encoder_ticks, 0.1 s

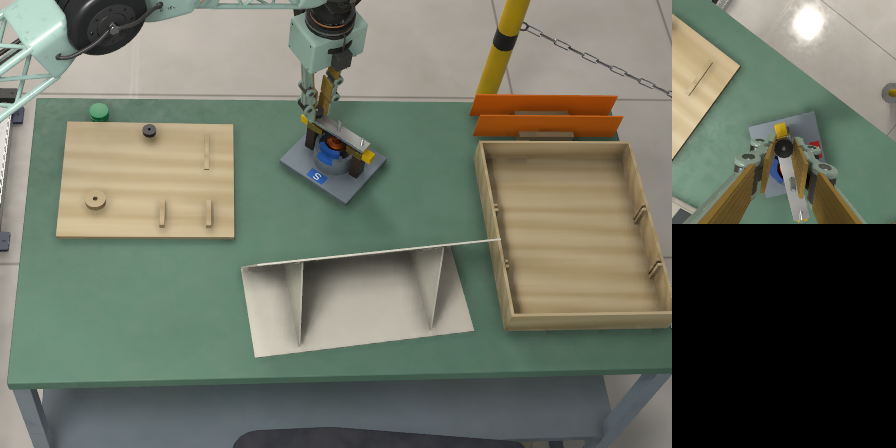R joints -3 62 54 0 64 92, 1067 48 141, 0 0 -100, 100 1 0, 25. Torso joints 155. Base. Camera 249 -1007 1740, 37 42 -83, 84 -53 10
2019,2756,2661,2050,2776,3091,25,155,0,0,2048

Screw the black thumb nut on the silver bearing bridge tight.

2019,2755,2663,2050,2774,3329,15,155,0,0,2048
